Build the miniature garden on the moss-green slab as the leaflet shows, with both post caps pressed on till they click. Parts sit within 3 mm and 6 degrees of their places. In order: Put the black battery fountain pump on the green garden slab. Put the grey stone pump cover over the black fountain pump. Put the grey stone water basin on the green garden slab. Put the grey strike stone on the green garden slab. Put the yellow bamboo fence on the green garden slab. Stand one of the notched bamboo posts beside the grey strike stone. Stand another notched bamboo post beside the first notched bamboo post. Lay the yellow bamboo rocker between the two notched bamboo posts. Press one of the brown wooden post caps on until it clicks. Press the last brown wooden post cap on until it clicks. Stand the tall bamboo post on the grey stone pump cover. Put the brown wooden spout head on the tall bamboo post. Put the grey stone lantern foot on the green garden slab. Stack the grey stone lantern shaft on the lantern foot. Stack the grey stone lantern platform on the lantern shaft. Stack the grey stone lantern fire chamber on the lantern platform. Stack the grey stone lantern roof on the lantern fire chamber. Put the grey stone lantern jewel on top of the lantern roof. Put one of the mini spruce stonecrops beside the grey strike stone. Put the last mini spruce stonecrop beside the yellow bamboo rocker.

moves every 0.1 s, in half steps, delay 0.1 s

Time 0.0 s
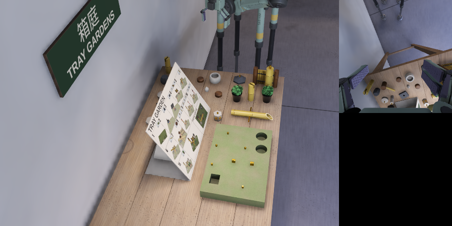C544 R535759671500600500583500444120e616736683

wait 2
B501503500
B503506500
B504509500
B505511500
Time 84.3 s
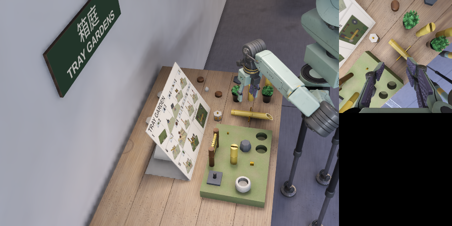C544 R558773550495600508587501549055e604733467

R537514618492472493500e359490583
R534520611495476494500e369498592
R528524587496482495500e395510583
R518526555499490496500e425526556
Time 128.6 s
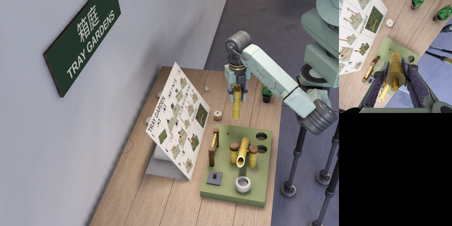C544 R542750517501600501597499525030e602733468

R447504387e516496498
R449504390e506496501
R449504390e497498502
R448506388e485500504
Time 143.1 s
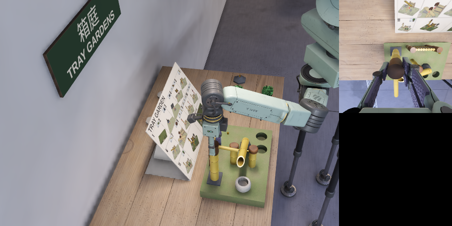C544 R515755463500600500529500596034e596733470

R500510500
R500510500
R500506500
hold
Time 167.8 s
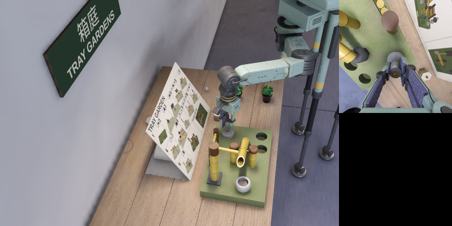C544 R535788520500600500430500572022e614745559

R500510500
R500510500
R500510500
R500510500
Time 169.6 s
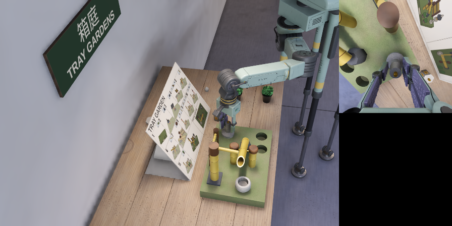C544 R535791520500600500430500572035e615747558

R501450502
R504430502
R524422511
R558430528
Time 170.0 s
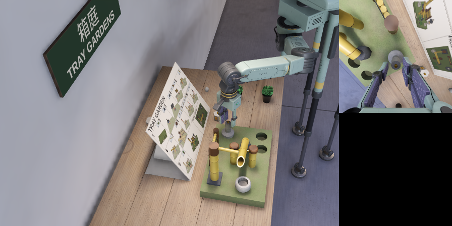C544 R535781520500600500430500572035e614742560

R585440540e589474509
R602450549
R606460551
R608464553e602506517
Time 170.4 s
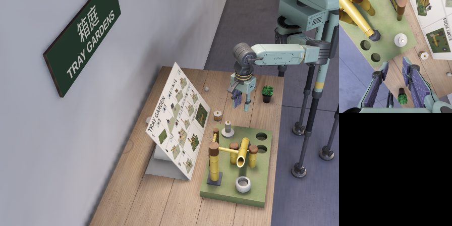C544 R552767528500600499430501572035e631735562

R608466553e598518517
R604476548
R585490540
R555506528
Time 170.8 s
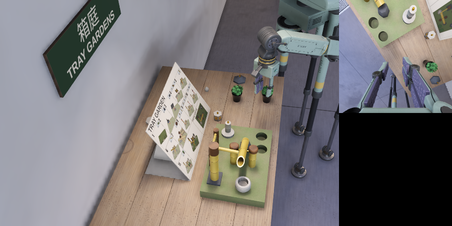C544 R576760539499600499430501572035e654736567

R527514515
hold
hold
hold
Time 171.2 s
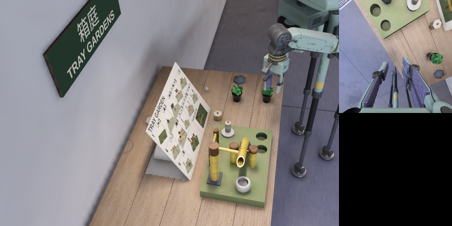C544 R583761543500600499430500572035e661738570

hold
hold
Re495516491
Re492528483
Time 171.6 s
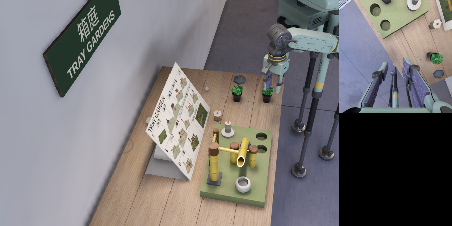C544 R583761543500600500430500572035e661738570

hold
hold
hold
hold
B502497500
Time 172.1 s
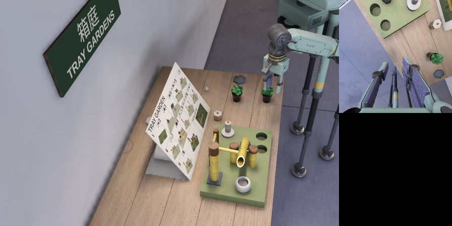C544 R583761543500600500430500572035e660741568

B505493499
B509488498
B512484497
B514479497
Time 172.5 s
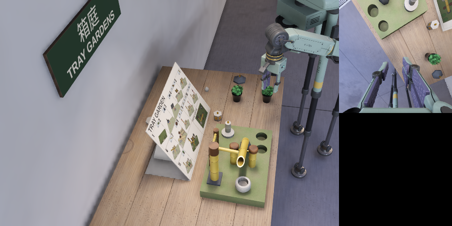C544 R580761545500600500430500572035e657741569

B516476497
R501500502 B519473496
B522470495
B524466495
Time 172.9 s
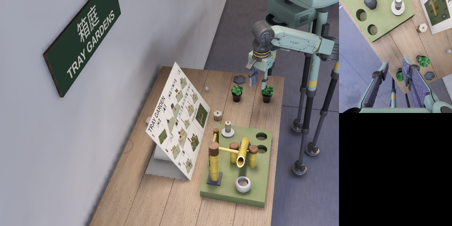C544 R568761552500600500431500572035e645741575

B525464495
B526462494
B528459494
B528458494
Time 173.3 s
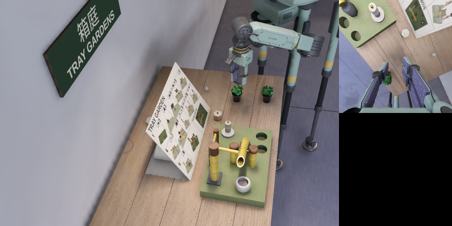C544 R549761562500600500432500574035e626741585

B529458494
B530458493
B530457493
B529458494
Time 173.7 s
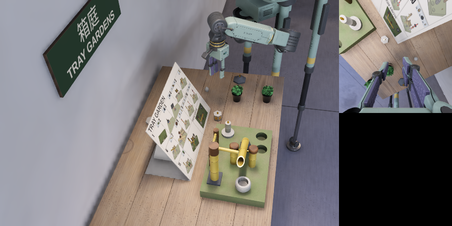C544 R526761576500600500434500575035e604741597

B529458494
B528459494
B527461494
B526463494
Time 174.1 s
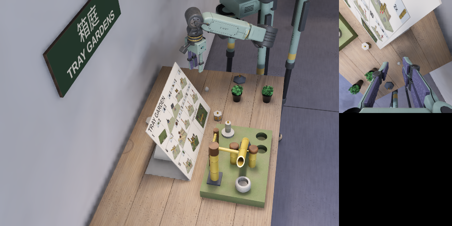C544 R504762589500600500435500576035e583741609

B524465495
B523467495
B520471496
B518475496
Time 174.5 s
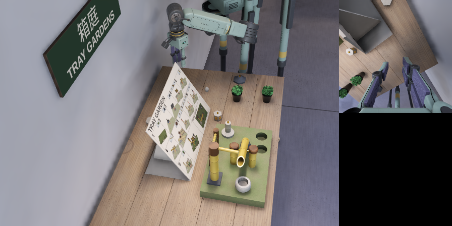C544 R486762601500600500437501577035e565741619

B515478497
B513482497
B510486498
B507490498
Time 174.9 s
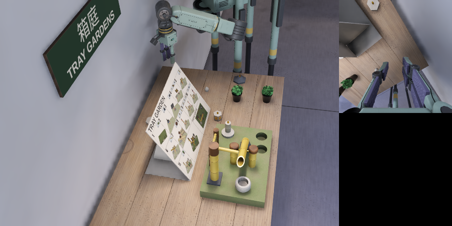C544 R475762609500600500437501578035e554741626

B504494499
hold
hold
hold
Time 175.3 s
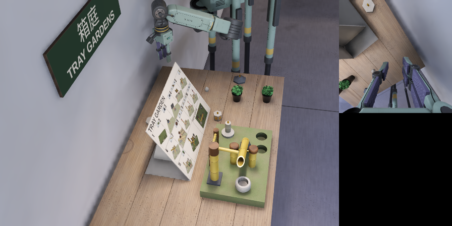C544 R471761611500600500438501578035e550741628

hold
hold
R495506487500494500528e501486507
R488516469500484500500e497476510
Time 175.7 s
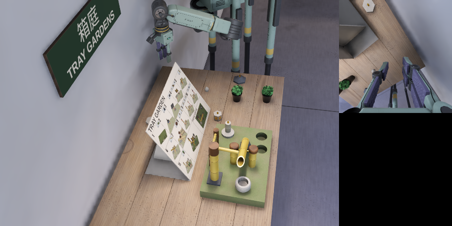C544 R472761611500600500438500578035e550741628

R480526445498468501500e487484503
R472536425497452502500
R469542415495438504500
R467540416494430502500
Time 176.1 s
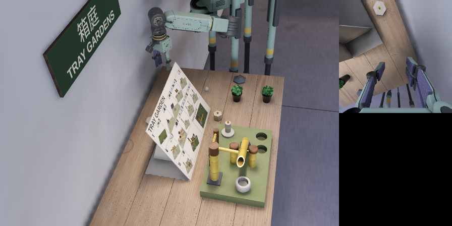C544 R467767600500600499421500562057e547738628

R470538419494426502500
R469538422492426503500
R472538423491428502500
R472536425493430501500
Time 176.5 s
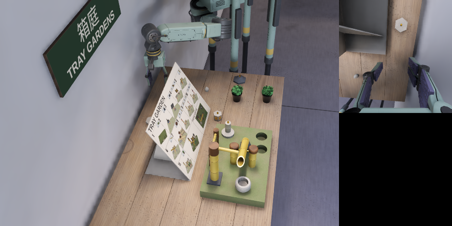C544 R460776582500600496401500512063e537739625

R474534434494436499500
R478532443494448499500
R482526458494462499500
R488518471497474500500
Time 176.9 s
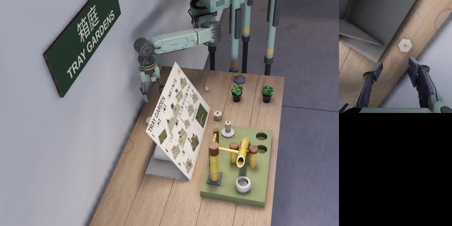C544 R455783568503600493406501466063e525741623

R495508487497486500500
R498502497
hold
R500500500
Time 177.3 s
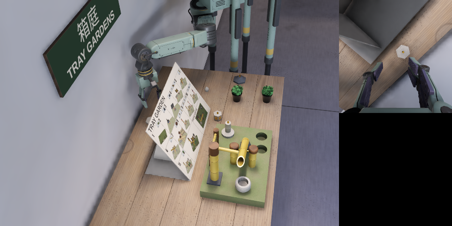C544 R453785564505600492411501454063e521743622

hold
Re501488504
Re497474510
Re495466514
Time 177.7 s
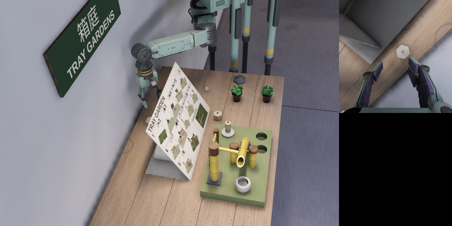C544 R453785564505600491411500454063e521742623

Re497472512
hold
hold
R497510490500492500500
